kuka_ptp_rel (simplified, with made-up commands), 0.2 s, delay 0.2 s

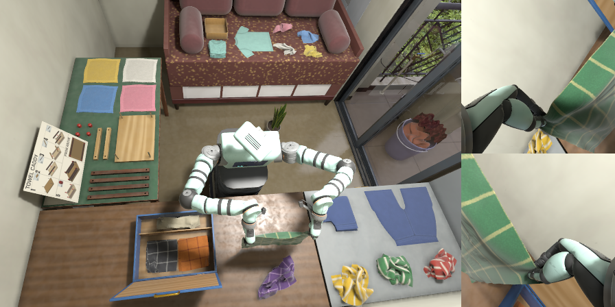R joints 116 52 -63 99 116 -121 105, 553 -83 349, 1 -11 -99, 100 5 1, 0, tips 12 33 105, 17 39 104, 3 39 106. L joints 129 77 -80 101 117 -94 73, 559 206 397, 8 7 -99, -99 16 -7, 0, tips 8 -33 105, 16 -40 105, 3 -40 106. Torso joints 164. Base. Camera 714 -291 1580, -44 13 -89, 10 99 9

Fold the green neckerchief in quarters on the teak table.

R: PTP_REL {A1 0.97, A2 -1.09, A3 -0.81, A4 -1.38, A5 0.26, A6 -1.24, A7 -0.89}
L: PTP_REL {A1 -0.67, A2 -0.12, A3 -0.75, A4 0.42, A5 -0.53, A6 -0.23, A7 1.30}
